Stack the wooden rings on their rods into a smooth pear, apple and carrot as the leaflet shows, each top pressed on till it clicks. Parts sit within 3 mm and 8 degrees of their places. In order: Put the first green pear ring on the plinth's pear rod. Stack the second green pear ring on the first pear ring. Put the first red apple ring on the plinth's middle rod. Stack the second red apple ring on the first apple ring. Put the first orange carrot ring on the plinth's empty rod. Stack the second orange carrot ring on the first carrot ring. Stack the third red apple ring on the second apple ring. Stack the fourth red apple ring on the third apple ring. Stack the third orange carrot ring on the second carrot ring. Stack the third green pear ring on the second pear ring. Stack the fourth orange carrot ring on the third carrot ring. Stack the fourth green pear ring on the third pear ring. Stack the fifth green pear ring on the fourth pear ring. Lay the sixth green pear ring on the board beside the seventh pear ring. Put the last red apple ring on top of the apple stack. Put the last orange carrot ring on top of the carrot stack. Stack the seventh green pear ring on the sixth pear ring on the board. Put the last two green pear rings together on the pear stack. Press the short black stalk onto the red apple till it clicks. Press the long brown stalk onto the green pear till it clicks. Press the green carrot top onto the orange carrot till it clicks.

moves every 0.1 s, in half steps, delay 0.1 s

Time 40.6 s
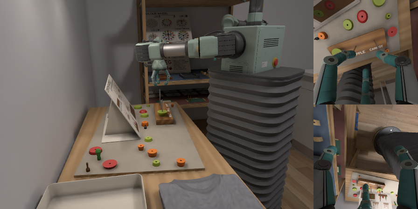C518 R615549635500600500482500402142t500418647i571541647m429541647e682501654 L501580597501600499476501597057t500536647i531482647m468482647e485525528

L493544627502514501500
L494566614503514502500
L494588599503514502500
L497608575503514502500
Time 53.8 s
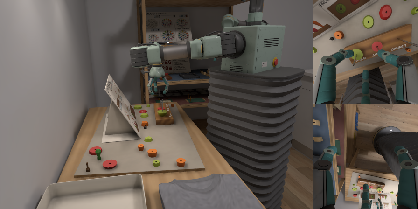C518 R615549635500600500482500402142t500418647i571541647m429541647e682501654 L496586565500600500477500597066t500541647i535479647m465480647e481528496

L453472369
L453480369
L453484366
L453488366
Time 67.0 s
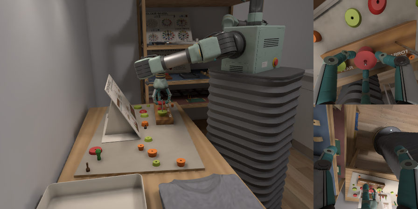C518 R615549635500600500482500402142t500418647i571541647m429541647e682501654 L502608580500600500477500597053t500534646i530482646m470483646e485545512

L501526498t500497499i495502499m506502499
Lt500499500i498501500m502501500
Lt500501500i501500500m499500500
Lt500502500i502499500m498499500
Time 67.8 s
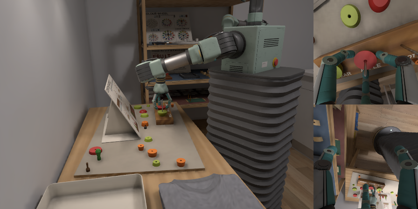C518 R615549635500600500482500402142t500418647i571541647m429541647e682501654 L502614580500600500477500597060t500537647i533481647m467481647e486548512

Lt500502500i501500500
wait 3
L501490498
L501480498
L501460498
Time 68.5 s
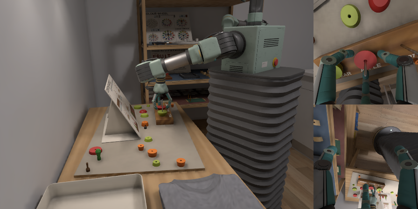C518 R615549635500600500482500402142t500418647i571541647m429541647e682501654 L502614580500600500477500597064t500540647i535480647m465480647e486548512

L502442497
L501430498
L503424499t500496500i496502500m504502500
L506408506500492500500t500488500i489506500m510506500
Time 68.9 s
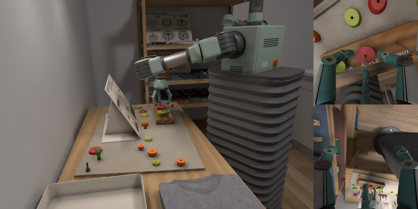C518 R615549635500600500482500402142t500418647i571541647m429541647e682501654 L502606580500600500477500597065t500540647i535480647m465480647e485544512

L511394516500484500500t500488500m511506500
L519390537500478500500t500488500i489506500m511506500
L532400559500478500500t500497499i496502499m504502499
L542424581498476499500t500494498i492504497m507504497
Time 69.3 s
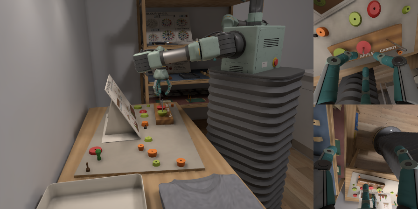C518 R615549635500600500482500402142t500418647i571541647m429541647e682501654 L504590582500600500471500596041t500528647i525486647m475486647e483535515

L551448597500476500500t500499500i499501500m501501500
L557474607500476500500t500496499i495503499m505503499
L558494608500476500500t500496499i496503499m505503499
L556520604500476500500t500500501i500500501m500500501
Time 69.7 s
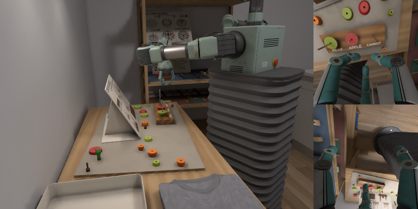C518 R615549635500600500482500402142t500418647i571541647m429541647e682501654 L511581598500600500458500591032t500524646i520488646m479488646e487530532

L551544597500476500500t500498500i497502499m503502499
L543574580502476501500t500502501i501499501m499499501
L533594565502476501500i502499501m498499501
L525610543502476501500
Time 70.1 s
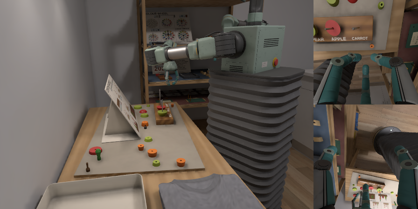C518 R616549635500600500482500402142t500418647i571541647m429541647e682501654 L520587614500600499446501584026t500522646i518490645m482490645e496534548

L517614529502476501500e540570527
L510606515502480501500
L506586506502484501500
L502554501
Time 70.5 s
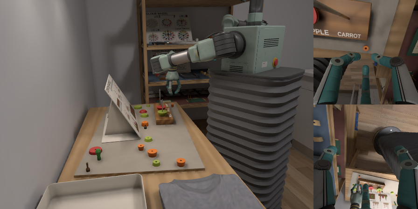C518 R616549635500600500482500402142t500418647i571541647m429541647e682502654 L523605621500600499435501576030t500524646i520489647m480488646e503545554

L501526498
hold
hold
hold
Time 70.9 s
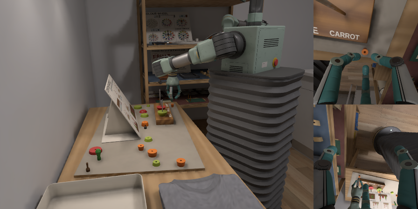C518 R616549635500600500482500402142t500418647i571541647m429541647e682502654 L523612622500600500432500573031t500524646i520489647m480488646e505550554

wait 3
L499498495
hold
L500498496500498500500
hold
hold
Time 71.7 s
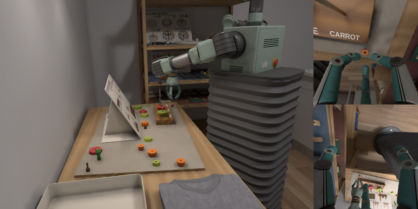C518 R616549635500600500482500402142t500418647i571541647m429541647e682502654 L523612621500600500432500573031t500524646i520489647m480488646e504550553

L499496497
L499502497
L497524493e504506500
L495550492e508518498
L497564493e513526498
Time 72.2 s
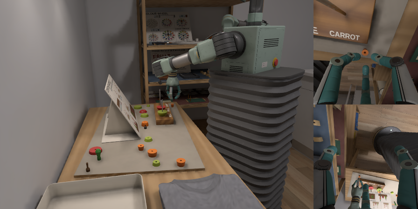C518 R616549635500600500482500402142t500418647i571541647m429541647e682502654 L523614621500600500431500573031t500524646i520489647m480488646e505550553

L499560495
L500542496
L499524497
hold
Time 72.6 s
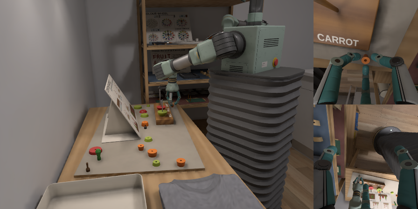C518 R616549635500600500482500402142t500418647i571541647m429541647e682502654 L523623621500600499431500573031t500524646i520489647m480488646e506554553

hold
hold
Lt500497501i496502500m503502500
Lt500496501m504502500
Lt500496500i496502500
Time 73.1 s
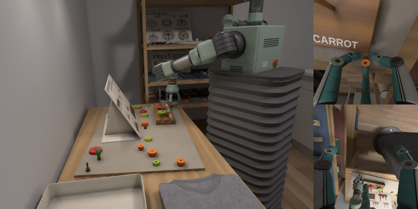C518 R616549635500600500482500402142t500418647i571541647m429541647e682501654 L523625621500600500431500573030t500523646i520489647m480489647e507555553

Lt500494500i495502500m504502500
Lt500494500i496502500m504502500
Li496503500m504503500
Lt500497500i495503500m504503500
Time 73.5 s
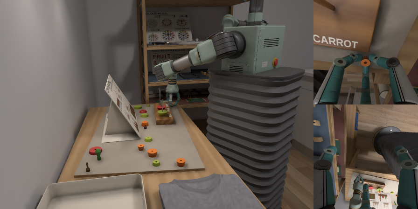C518 R616549635500600500482500402142t500418647i571541647m429541647e682501654 L523625621500600500431500573018t500517647i515491647m485491647e507555553

Lt500497498i496503498m504502498
Lt500494497i492504496m507504496
Li493504495
hold
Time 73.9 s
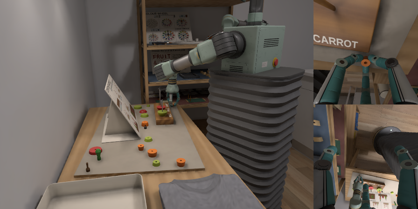C518 R616549635500600500482500402142t500418647i571541647m429541647e682501654 L523625621500600500431500573015t500515647i513492647m486492647e507555553

hold
L500496496
L500492496
L499486497
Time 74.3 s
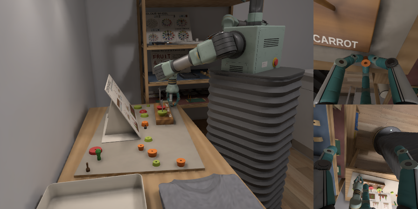C518 R616549635500600500482500402142t500418647i571541647m429541647e682501654 L523625621500600500431500573015t500515647i513492646m486492647e507555553

L501480498
L501470498
L499458497
L499444497
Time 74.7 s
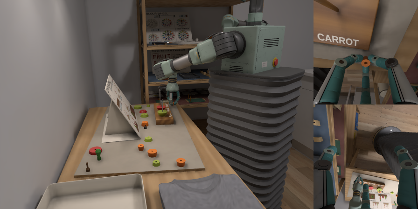C518 R616549635500600500482500402142t500418647i571541647m429541647e682501654 L523622621500600500431500573015t500515647i513492646m486492647e506554553

L499430497
L499412495
L494394491
L486384484
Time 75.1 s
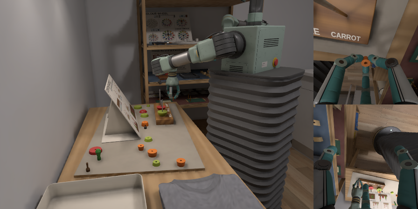C518 R616549635500600500482500402142t500418647i571541647m429541647e682501654 L523610621499600500431500573015t500515647i513492646m486492647e503547553

L477382479
L466390468
L452400457
L435420444
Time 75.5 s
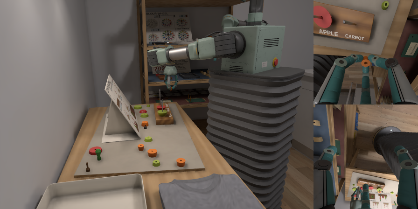C518 R616549635500600500482500402142t500418647i571541647m429541647e682501654 L519592617499600500431500573015t500515647i513492646m486492647e498535551

L425438435i495504497e458464437
L428460438
L439478447
L462488466
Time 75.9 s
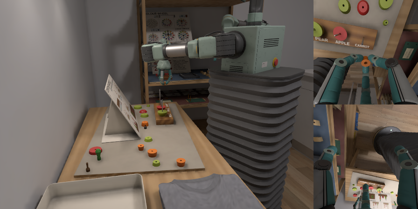C518 R615549635500600500482500402142t500418647i571541647m429541647e682502654 L507582608500600500431500573015t500515647i513492646m486492646e491528541

L481494481
hold
hold
hold
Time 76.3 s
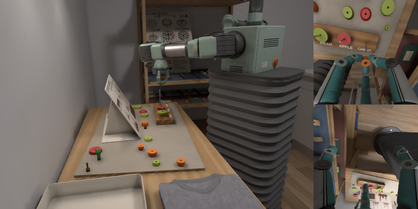C518 R615549635500600500482500402142t500418647i571541647m429541647e682502654 L503581605500600500431500573015t500515647i514492646m486492646e489527536

hold
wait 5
L492514498
L483530497
L481534496
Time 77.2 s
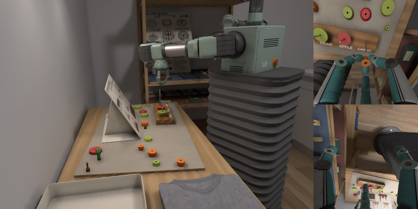C518 R615549635500600500482500402142t500418647i571541647m429541647e682502654 L503582605500600500431500573015t500515647i514492646m486492646e489527536

L489526495t500494497i494503498
L496518495
L499514497
L502516497
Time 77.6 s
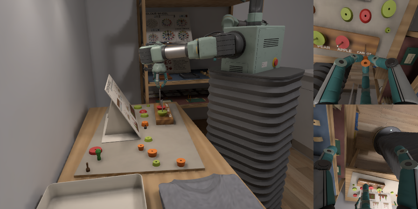C518 R615549635500600500482500402142t500418647i571541647m429541647e682502654 L501587605500600500431500573015t500515646i514492647m486492646e489530535

L502520497
L502534497
L501548498
L499558497
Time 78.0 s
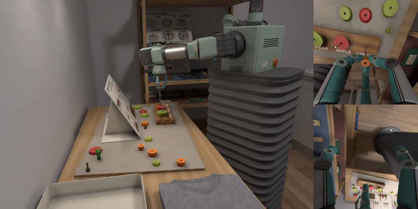C518 R616549635500600500482500402142t500418647i571541647m429541647e682502654 L501591605500600500431500573015t500515646i513492647m486492647e489532535

L499562497
L499564497
L502564497
L502564497
